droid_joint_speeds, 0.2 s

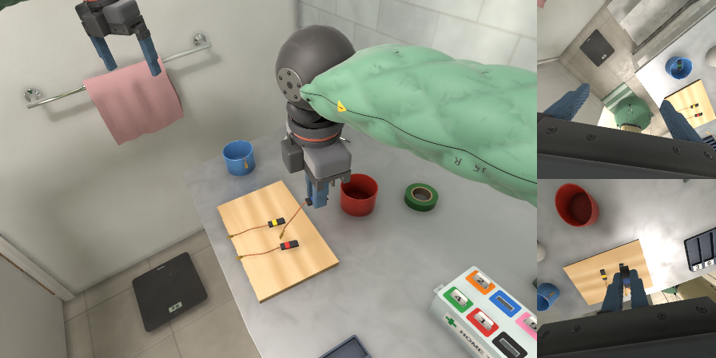R joints 111 45 -99 114 -74 89 -64, 691 -152 164, 0 0 -100, -76 -65 0, 12. L joints 116 46 -100 90 -72 98 -135, 825 284 270, 0 0 -100, 0 -100 0, 110. Torso joints 557. Camera 374 -254 542, 61 35 -71, 40 -91 -12

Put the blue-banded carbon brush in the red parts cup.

[-0.04, -0.04, -0.04, -0.46, -0.04, 0.05, -0.41, 1.00, 0.00, 0.00, 0.00, 0.00, 0.00, 0.00, 0.00, 0.00, -0.002]
